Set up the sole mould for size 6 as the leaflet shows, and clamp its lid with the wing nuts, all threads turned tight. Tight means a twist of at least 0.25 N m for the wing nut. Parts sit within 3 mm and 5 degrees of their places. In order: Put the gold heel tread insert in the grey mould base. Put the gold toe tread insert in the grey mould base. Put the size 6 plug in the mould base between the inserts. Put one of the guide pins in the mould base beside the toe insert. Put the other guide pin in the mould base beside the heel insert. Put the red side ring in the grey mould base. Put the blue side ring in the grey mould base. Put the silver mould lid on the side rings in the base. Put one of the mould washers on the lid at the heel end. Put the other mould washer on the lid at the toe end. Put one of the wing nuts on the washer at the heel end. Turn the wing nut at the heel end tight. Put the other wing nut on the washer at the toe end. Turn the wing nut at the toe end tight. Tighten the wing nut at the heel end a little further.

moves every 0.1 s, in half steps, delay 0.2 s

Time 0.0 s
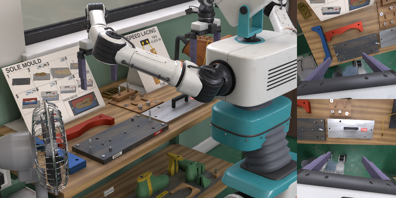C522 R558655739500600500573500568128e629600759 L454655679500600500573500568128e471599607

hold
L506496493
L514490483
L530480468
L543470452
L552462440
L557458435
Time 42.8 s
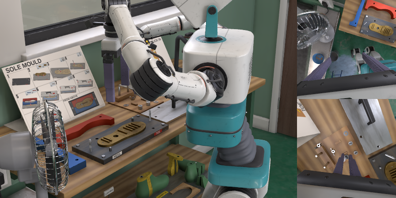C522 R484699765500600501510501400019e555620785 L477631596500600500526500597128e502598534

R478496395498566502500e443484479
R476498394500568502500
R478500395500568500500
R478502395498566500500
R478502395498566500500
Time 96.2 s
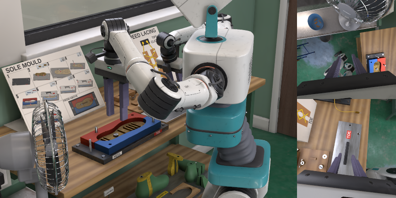C522 R532696765522594526576500435040e581627787 L476648591500600500424500565045e507607527

R504512501
R505526505
R506538510
R510544510
R510538510
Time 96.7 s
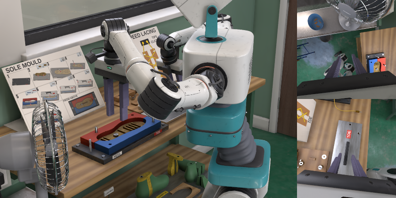C522 R533701766522594526576500435040e582628787 L476648591500600500424500565045e507607527

R507528508
R505520505
R503514505
R502508502
hold
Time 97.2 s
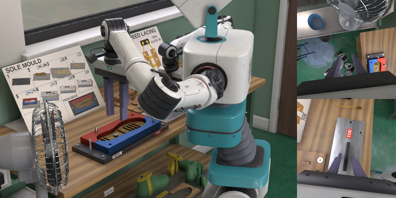C522 R535709768522594526576500435040e584629787 L476648591500600500424500565045e507607527

hold
R500500500500500500460
hold
hold
hold
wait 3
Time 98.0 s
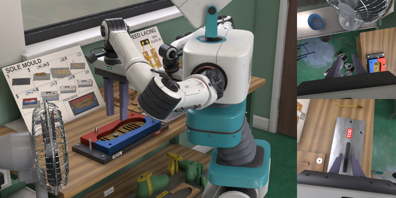C522 R535709769522594526576500435015e584629787 L476648591500600500424500565045e507607527

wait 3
R500490498
R500476498
R498456498
R495440495
R490422488
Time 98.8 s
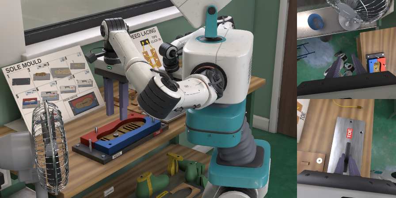C522 R535705768522594525576499435016e585629787 L476648591500600500424500565045e507607528

R487418483
R483424476e471480502
R481432467e456474503
R475438458e444470504
R472446451e433468499
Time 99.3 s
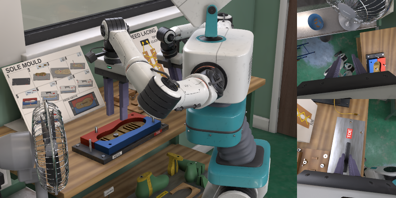C522 R532688763522594525575500434016e579624788 L476648591500600500424500565045e507607527

R467456446e425466496
R464464441e424468493 L500500498
R461470436e417466486
R460476432e411464476
R457482427500498500500e413454468
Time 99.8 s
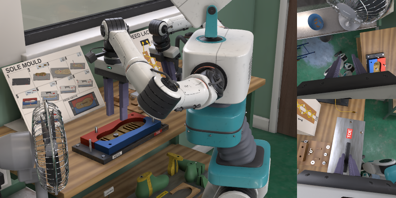C522 R523678748522594525575500434016e559616786 L476648591500600500424500565045e507607528

R457486425e413456460
R456490423e412466454
R454496422e413478448
R454500420500498500500e418484445
R454500420e423490442
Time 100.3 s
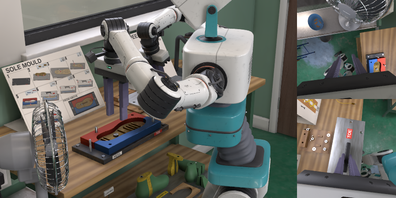C522 R511677727523594526576500435016e534607774 L476648591500600500424500565045e507607527

R454500422500498502500e430492437
R454502422e435496434
R456504423e439498431
R456504423e444502428
R456506423e450508430
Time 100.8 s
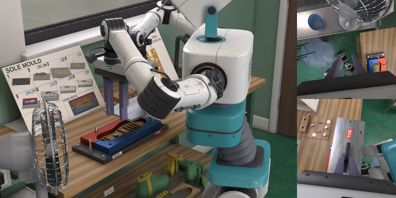C522 R498680706522594526576500435016e514606756 L476648591500600500424500565045e507607527

R455508425e455508427
R458510429e462508430
R464510439e471510438
R471512453e478512450
R477512464500498500500e484512462
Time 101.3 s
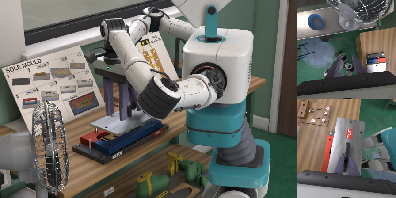C522 R486686685522594526576500435016e503609737 L476649591500600500424500565045e507607527

R486512479e491508477
R494510490e496506491
Re499500496
R498492500
hold
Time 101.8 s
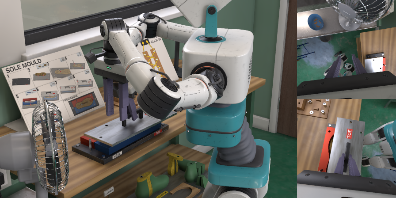C522 R484690681521594526577500436016e500613731 L476648591500600500424500565045e507607527

hold
hold
hold
R502488498
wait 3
R492490507
R483490513502500498500
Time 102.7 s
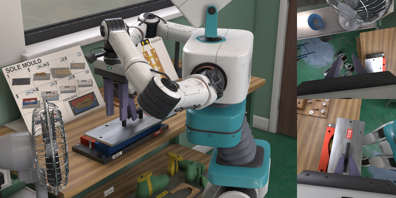C522 R484690681521594526577500436016e500612731 L476648591500600500424500565045e507607527

R475490521
R471490522
R468488524
R471490522502502498500
R475490519
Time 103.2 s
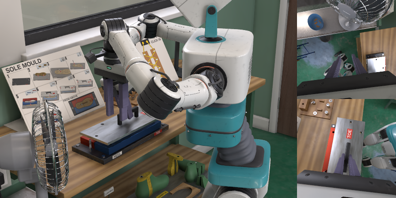C522 R478690686522594526577500436016e500613733 L476648591500600500424500565045e507607527

R483490513
hold
hold
R500488498
hold
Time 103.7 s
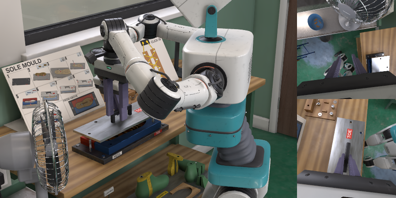C522 R473690690523594526576500436016e500614733 L476648591500600500424500565045e507607527

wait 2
R500490498
R500494498
R500500498
R500506498
R500504498
R500500500
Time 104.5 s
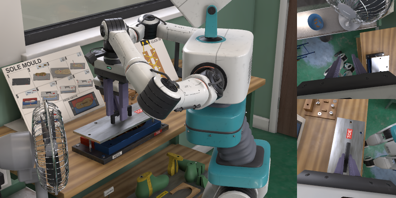C522 R473692690523594526576500436016e500615733 L476648591500600500424500565045e507607527

R500506500
R502514498
R502512498502500498500
R500502498
R498496498
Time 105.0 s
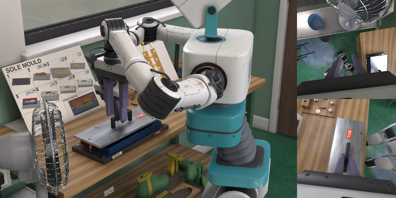C522 R473697690523594527577500436016e499618732 L476648591500600500424500565045e507607527

R500496498
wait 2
R500492500
hold
R502502500498500502510
hold
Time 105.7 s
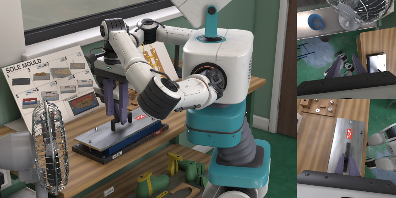C522 R473698690523593527577500436016e499618732 L476648591500600500424500565045e507607527

hold
hold
R500500500
R497492497
R495482493
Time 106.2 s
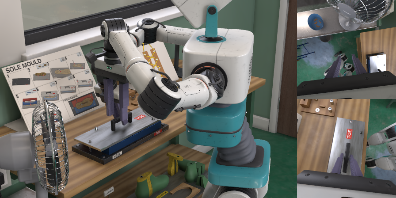C522 R473699690522594527577500436026e499618732 L476648591500600500424500565045e507607527

R494470490
R492462490
R491464496
R492470508500504500504
R497480534498508502500
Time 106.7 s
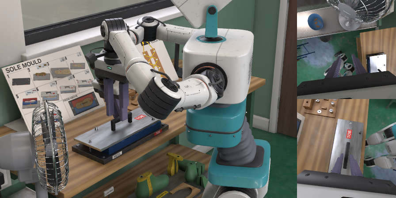C522 R471691688522594527577500436026e499615730 L476648591500600500424500565045e507607527

R501492560495512503508
R503502580495516505500e534488577
R504510593494522507500
R505514597492526508500
R505516599492528510500
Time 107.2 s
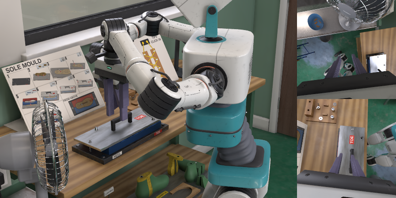C522 R471688703522595521569500428034e507612747 L476648591500600500424499565045e507607527

R505518599494530511500
R505520597494530511500
R505520597493530513500
R505520597495530513500
R505522597495530511500
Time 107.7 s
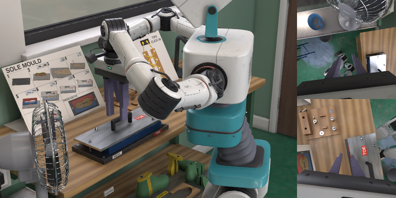C522 R472694733514599507543500410034e525616770 L476648591500600500424499565045e507607527

R503524597497530512500
R503526599497528512500
R503528597497524512500e555514529
R504530585500518510500e541508519
R503530568501514506500
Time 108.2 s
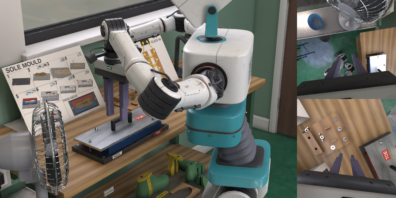C522 R473701761504600500517499402034e542621781 L476648591500600500424499565045e507607527

R500528545501510504500
R501524525502506502500
R500512510
hold
R500500500
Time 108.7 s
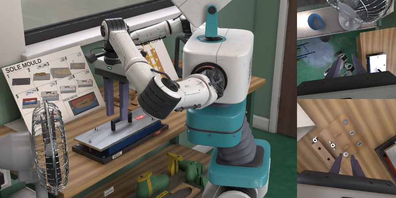C522 R474708772500600500509500400034e546623783 L476648591500600500424500565045e507607527

hold
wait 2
R498512498
R497524497500500502500
R496528499
R498524500
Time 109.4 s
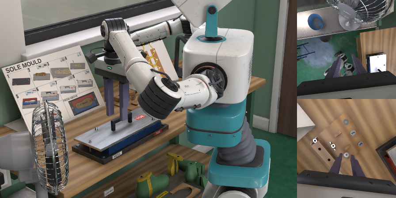C522 R474710772500600500509500400034e546624783 L476648591500600500424500565045e507607527

R498520500
R500516500
hold
R500502500
R500500500500500500466
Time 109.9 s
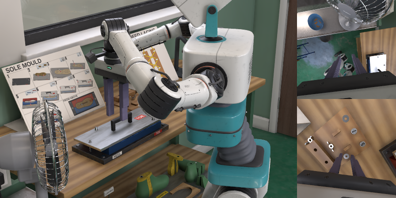C522 R473715772500600500509500400034e545626782 L476648591500600500424500565045e507607527

hold
hold
hold
hold
hold
hold
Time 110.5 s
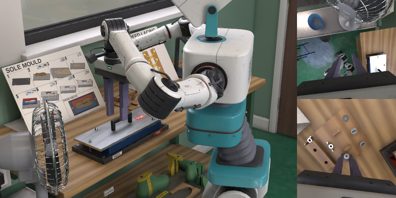C522 R473715772499600500509500400022e545626782 L476648591500600500424500565045e507607527

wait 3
R500502502
hold
hold
R498492498
R497480493
R493470474500498500500
R488468450500494500500
R481470426500492500500
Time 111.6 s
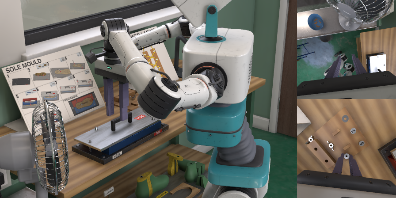C522 R472711768499600500510500401021e544625782 L476648591500600500424500565045e507607527

R477474411500490498500
R476476405500486500500e452484475
R476478403498486500500e449482470
R477480401498484500500
R475482400498484500500
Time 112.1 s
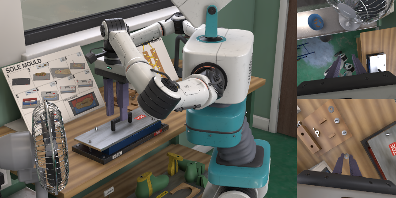C522 R467704745500600500521500402021e533621776 L476648591500600500424500565045e507607527

R475484400500482500500
R474486402500482502500
R474486402500482502500
R474486402498482500500
R475486400498482500500e448492437
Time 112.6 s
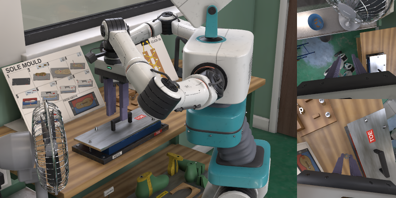C522 R459699714500600500539500408021e518619764 L476648591500600500424500565045e506607527

R475486400500482502500e450492432
R475486400500482502500e454494429
R475490400500482500500e458500423
R474490402500484500500e462502420
R475492400500486502500e469498417
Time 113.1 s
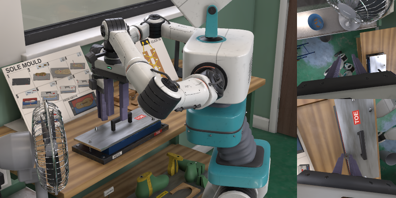C522 R453696689500600500553500415021e504618743 L476648591500600500424500565045e507607527

R475494400498486502500e472502412
R476496405500488502500e477508409
R480502416500490502500
R482510433500492502500
R487516458
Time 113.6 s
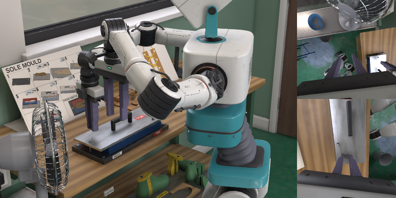C522 R446695661500600500564500423021e496619718 L476648591500600500424500565045e506607528

R495520478500498502500
R498514491
hold
hold
hold
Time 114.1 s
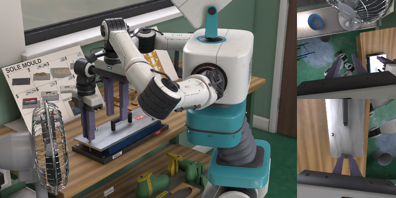C522 R445698656499600500565500424021e496622711 L476648591500600500424500565045e507607528

R502500502
R503502503
R502506502
R500510500
R500510500
R500508500
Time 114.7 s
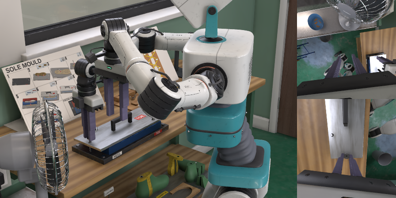C522 R445700657499600500565500424021e496623712 L476648591500600500424500565045e507607527

R500510500
R500512500
R500510500
R500508500
hold
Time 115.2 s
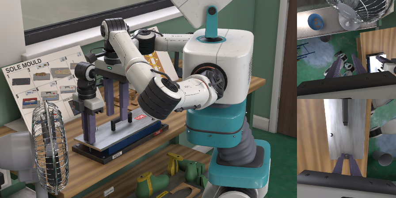C522 R445702657499600500565500424021e496624712 L476648591500600500424500565045e507607527

hold
R500502500500500500512
hold
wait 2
R500500500
R500492500
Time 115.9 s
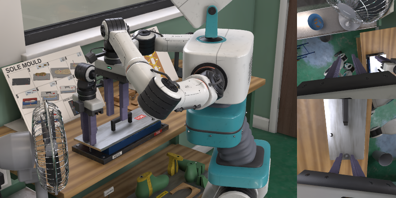C522 R445703657499600500565500424033e496624712 L476648591500600500424500565045e507607527

R500480500
R503464505500502500500
R506454510
R511452523500504500500
R517456534500506500500
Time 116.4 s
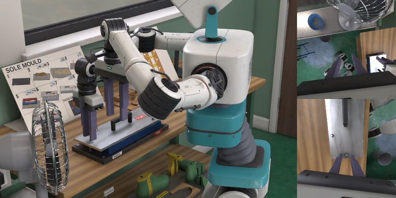C522 R446694658499600500564500423033e496620714 L476648591500600500424500565045e507607527

R524464548498506500500
R532472560500506498500
R537480572500508498500
R542486581500510498500
R544494588500512498500
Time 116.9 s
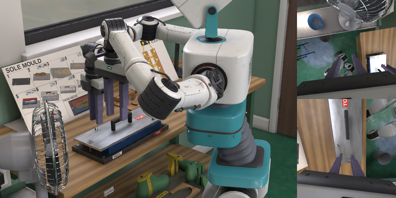C522 R454686675499600499558500419033e500613732 L476648591500600500424499565045e507607527

R547500592500514498500
R549506595500514498500
R547510594500514498500
R547512594500514498500
R547514592500514498500e566500572
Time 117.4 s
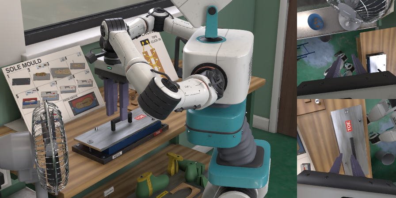C522 R466686698499600499548500412033e513612757 L476648591500600500424499565045e507607527

R547516592500516498500
R547516592500516498500
R547518592500516498500
R547520592502514498500
R547520592502514498500
